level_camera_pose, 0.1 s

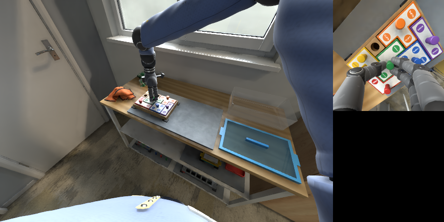R -93 467 588, 1 100 -3, 30 -3 -95, 8, tips 0 -15 176, 15 15 178, -15 14 178. Camera 544, 0 71 70, 100 0 0
R477617397501600497530497405008t500500500i500500500m500500500

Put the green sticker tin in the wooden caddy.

R477618397501600497530497405000t500510496i500491497m500492497
